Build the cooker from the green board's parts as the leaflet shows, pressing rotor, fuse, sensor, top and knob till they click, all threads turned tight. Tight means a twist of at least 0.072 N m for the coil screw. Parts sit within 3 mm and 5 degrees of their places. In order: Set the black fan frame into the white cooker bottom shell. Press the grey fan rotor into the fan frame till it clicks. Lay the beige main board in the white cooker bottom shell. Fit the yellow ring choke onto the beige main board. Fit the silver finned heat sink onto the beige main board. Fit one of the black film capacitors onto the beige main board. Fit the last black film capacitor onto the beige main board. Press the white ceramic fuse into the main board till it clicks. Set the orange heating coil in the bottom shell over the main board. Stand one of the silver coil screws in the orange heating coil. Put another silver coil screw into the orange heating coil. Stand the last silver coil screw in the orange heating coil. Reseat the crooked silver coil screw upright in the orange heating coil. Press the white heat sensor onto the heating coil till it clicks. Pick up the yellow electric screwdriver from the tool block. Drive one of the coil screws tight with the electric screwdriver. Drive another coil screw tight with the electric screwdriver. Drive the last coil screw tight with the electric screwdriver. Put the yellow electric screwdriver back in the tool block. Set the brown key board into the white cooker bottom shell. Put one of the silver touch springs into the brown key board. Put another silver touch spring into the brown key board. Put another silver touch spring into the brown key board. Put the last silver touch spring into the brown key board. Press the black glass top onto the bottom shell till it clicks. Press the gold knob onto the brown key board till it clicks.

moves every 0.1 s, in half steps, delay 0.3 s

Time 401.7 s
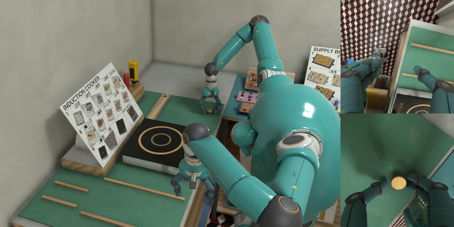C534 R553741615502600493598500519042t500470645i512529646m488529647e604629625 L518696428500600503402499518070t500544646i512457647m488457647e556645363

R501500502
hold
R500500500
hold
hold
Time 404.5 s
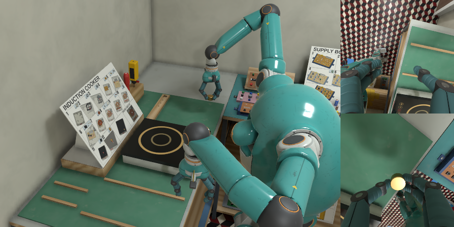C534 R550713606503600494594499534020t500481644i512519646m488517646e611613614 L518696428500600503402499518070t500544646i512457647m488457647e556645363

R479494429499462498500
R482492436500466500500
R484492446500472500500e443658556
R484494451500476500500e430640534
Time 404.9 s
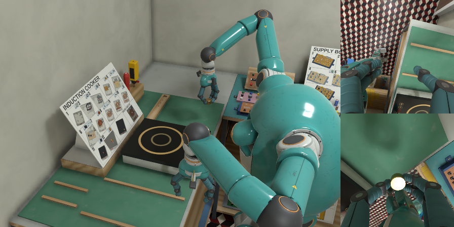C534 R546711590506600496580497560020t500481644i512519646m488517646e606621621 L518696428500600503402499518070t500544646i512457647m488457647e556645363

R483496449502474499500 Le501494502
R483492438502468499500
R476490417502458499500e377574469
R473492401502448499500e360542450
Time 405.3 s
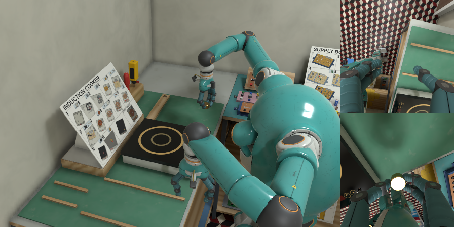C534 R542709578507600497565497576020t500481644i512519646m488517646e594650631 L518696428500600503402499518070t500544646i512457647m488457647e556645363

R468490394502444499500e363504436
R473496401501448497500e383486432
R477502414502454499500e408478437
R484522435500466500500e439482452
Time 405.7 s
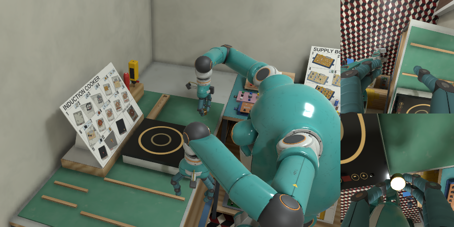C534 R537707556508600503531494595020t500481644i512519646m488517646e561665622 L518696428500600503402500518070t500544646i512457647m488457647e556644363

R490544465e470500476
R495548487498496501500e493518494
R499536498e502520499
R500520500
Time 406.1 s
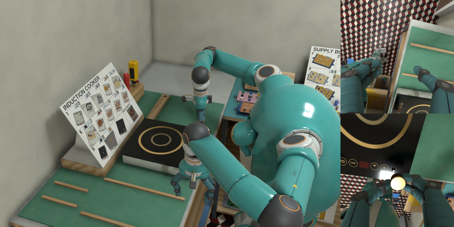C534 R533710543508599507507493600020t500481644i512519646m488517646e548662612 L518696428500600503402499518070t500544646i512457647m488457647e557644363

R502512499
R499506498t500530485i500473487
hold
hold
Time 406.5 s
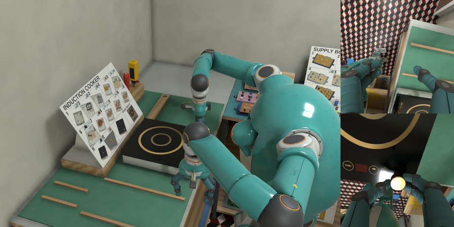C534 R533717542507600506506493600020t500481644i512519646m488517646e547666611 L518696428500600503402499518070t500544646i512457647m488457647e557644363

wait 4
R498500501
R496502500499500498500
R497506499
R499510498
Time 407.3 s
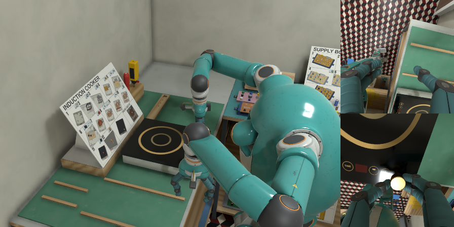C534 R533718542507600506506493600020t500481644i512519646m488517646e547666611 L518696428500600503402499518070t500544646i512457647m488457647e557644363

R500510500
R500510500
R500510500
R500510500
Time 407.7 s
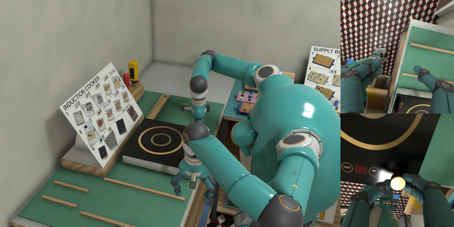C534 R532719542508600506506494600020t500481644i512519646m488517646e547667611 L518696428500600503402499518070t500544646i512457647m488457647e557644363

R500510500
R500510500
R500510500
R500510500
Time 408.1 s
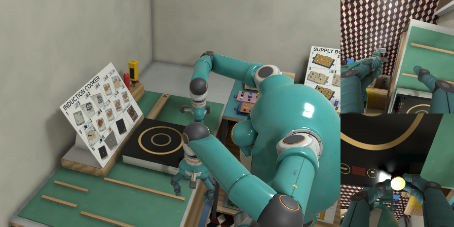C534 R532721542508600506506494600020t500481644i512519646m488517646e547668611 L518696428500600503402499518070t500544646i512457647m488457647e557644363

R500510500
R500508500
hold
R500500500
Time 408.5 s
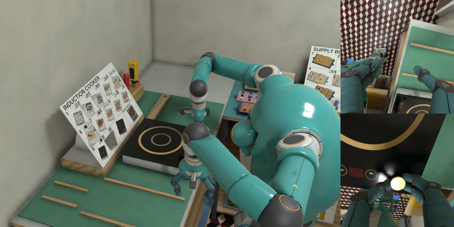C534 R532724542508600506506494600020t500481644i512519646m488517646e547670611 L518696428500600503402499518070t500544646i512457647m488457647e557644363

hold
hold
hold
hold
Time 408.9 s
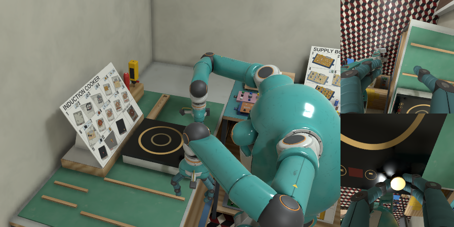C534 R532724542508600506506494600020t500481644i512519646m488517646e547670611 L518696428500600503402499518070t500544646i512457647m488457647e557644363

hold
R500502500
R500508500
R500514500
R500518500
R500522500
R499524503t500530484i500474489
R499524503
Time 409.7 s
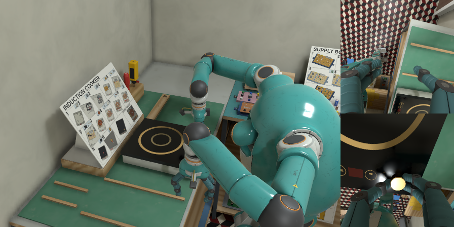C534 R532724542507600506506494600020t500481644i512519646m488517646e548670611 L518695428500600503402499518070t500544646i512457647m488457647e557644363

R499524503
hold
hold
R499528503
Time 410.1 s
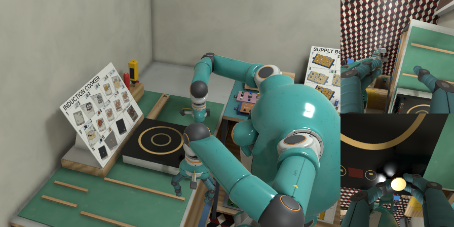C534 R532724541507600506506494600019t500482643i512520645m488517646e548670611 L518696427500600503402499518070t500544646i512457647m488457647e557644363

R499532503
hold
R500532504
hold
hold
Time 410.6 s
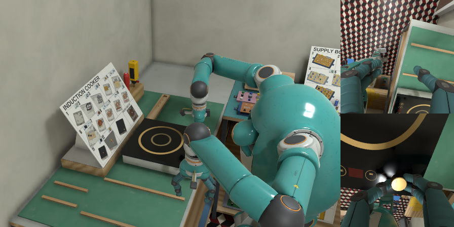C534 R532724541507600506506494600019t500483642i512520645m488518646e547670611 L518696427500600503402499518070t500544646i512457647m488457647e557644363

R500532504
R500534504
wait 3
R500514504t500517493i500483495m500484494
R500498504t500503499i500497499m500497499
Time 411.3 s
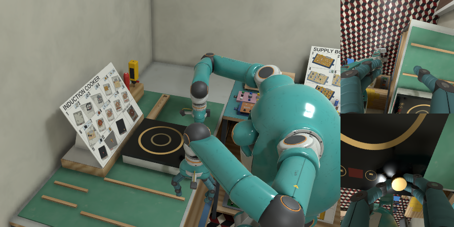C534 R532725541506600506506494600019t500483642i512520645m488518646e547670611 L518696427500600503402499518070t500544646i512457647m488457647e557644363

R502496504t500499500i500501500m500501500
R501494502t500499499i500503500m500503500
R503480501t500499499i500503500m500503500
R501466502
R500470504494500507500
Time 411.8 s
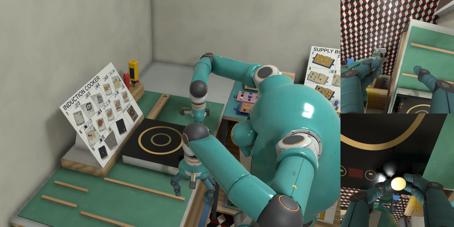C534 R532724542508600506506493600023t500480643i512521646m488519646e547670611 L518696428500600503402499518070t500544646i512457647m488457647e557644363

R500480504490500513500
R503492503491500510500
hold
R500502500t500501500
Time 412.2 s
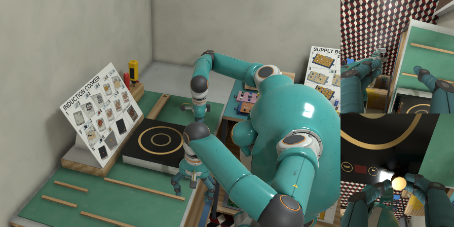C534 R532718542506600504506495600027t500479642i512524646m488522646e548666612 L518695428499600503402499518070t500544646i512457647m488457647e557644363

hold
hold
R500502500
hold
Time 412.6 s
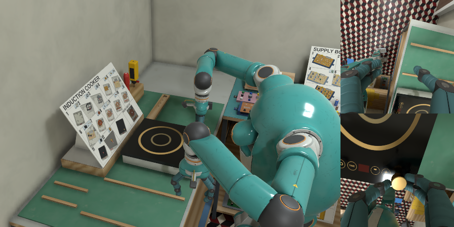C534 R533717542501600500507500600027t500479642i512524646m488522646e551665615 L518695428500600503402499518070t500544646i512457647m488457647e557644363

R500504500
hold
hold
hold
R500504500t500498503i500497501m500496500
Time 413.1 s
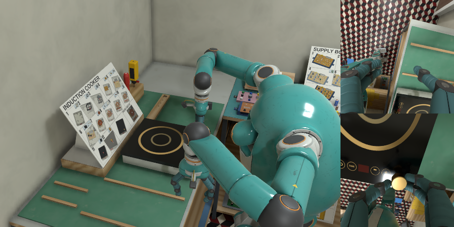C534 R532717542501600500507500600026t500480642i512524646m488522646e551665615 L518695428500600503402499518070t500544646i512457647m488457647e557644363

R500510500
R500514500t500499503i500497501
R500514500t500502501i500496500m500496500
R500514500t500499500i500495500m500501500
R500514500i500498500m500501500
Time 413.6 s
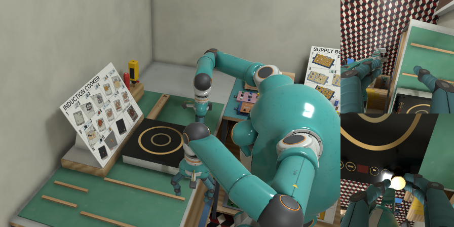C534 R532718542501600500507500600026t500477645i512522646m488520646e551666615 L518695428500600503402499518070t500544646i512457647m488457647e557644363

R500514500t500513495i500491497m500491497
R500514500t500526489i500483493m500481493
R500514500t500523491i500485494m500484494
R500516500t500522491i500484494
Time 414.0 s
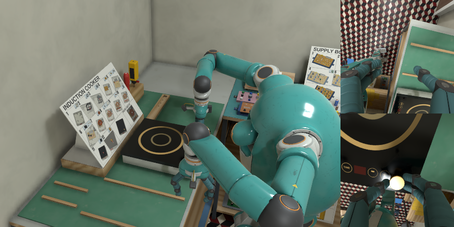C534 R532721542501600500507500600026t500476645i512520647m488519646e552668615 L518695428500600503402499518070t500544646i512457647m488457647e557644363

R498516501t500523490i500483493m500484494
R499516503i500482493m500483493
R499520503t500527487i500480492m500481492
R499522503t500530485i500478491m500479491
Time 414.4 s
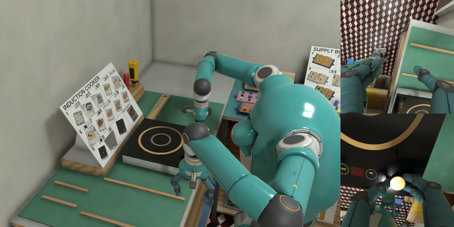C534 R532724542501600500507500600020t500480644i512519646m488516645e552670615 L518695428500600503402499518070t500544646i512457647m488457647e557644363

R499524503t500531484i500476490m500477490
R499526503
hold
R499528503
hold
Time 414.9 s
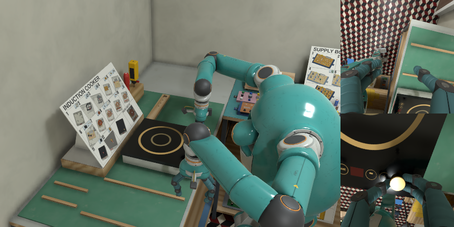C534 R532725542500600500506500600019t500481644i512519645m488516645e552670615 L518696427500600503402499518070t500544646i512457647m488457647e557644363

R500526504
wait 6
R499530503
R499532503
R500534504
hold
hold
hold
R500536504
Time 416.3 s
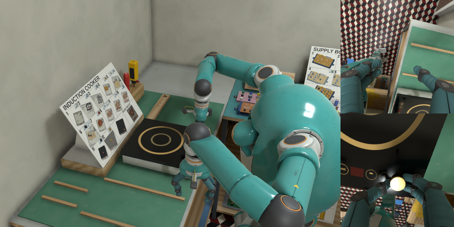C534 R532725542500600500506500600019t500481643i512519645m488516645e552670615 L518696427500600503402499518070t500544646i512457647m488457647e557644363

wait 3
R500530504
R500522504
R500512504
R500506504
R499504503
R499502503
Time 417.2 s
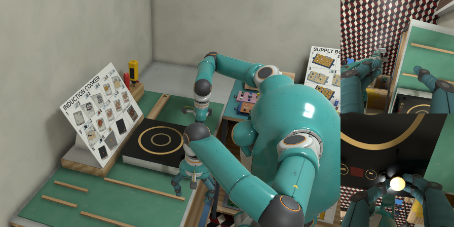C534 R532725542501600500506500600019t500481643i512519645m488516645e552670615 L518696427500600503402499518070t500544646i512457647m488457647e557644363

hold
hold
hold
hold
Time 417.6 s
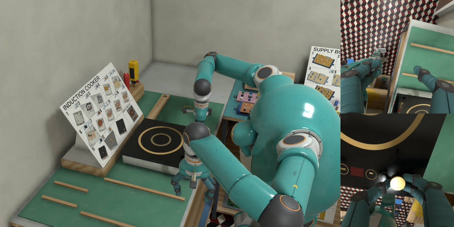C534 R532724542501600500507500600020t500481644i512519645m488516645e551670615 L518695428499600503402499518070t500544646i512457647m488457647e557644363

hold
R501502502
hold
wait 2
R499500503
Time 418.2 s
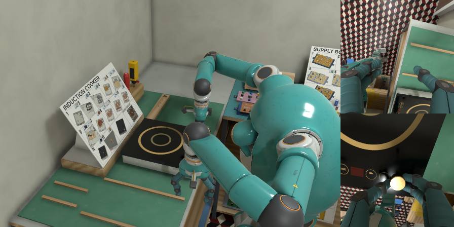C534 R532724542501600500507500600020t500481644i512519645m488516645e552670615 L518695428499600503402499518070t500544646i512457647m488457647e557644363

hold
R501500502
R501500502
hold
hold
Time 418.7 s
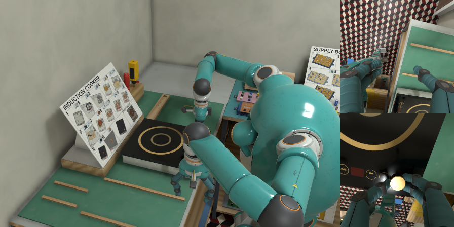C534 R532724542501600500507500600020t500481644i512519645m488516645e552670615 L518695428500600503402499518070t500544646i512457647m488457647e557644363

R501498502
hold
hold
hold
R501498502
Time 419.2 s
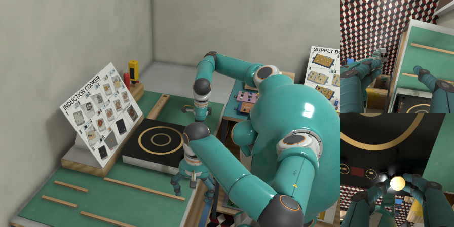C534 R532723542501600500507500600019t500481644i512519645m488516645e552670615 L518695428500600503402499518070t500544646i512457647m488457647e557644363

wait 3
R500496500
R500494500
R500490500
R500488500
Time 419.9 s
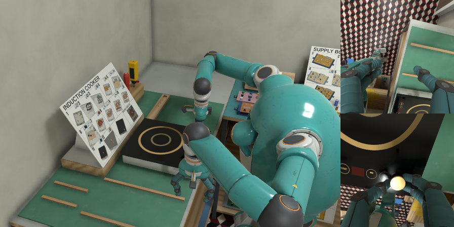C534 R532723542501600500507500600019t500481644i512519645m488516645e552669615 L518695428500600503402499518070t500544646i512457647m488457647e557644363

R500488500
R500490500
R500490500
R500492500
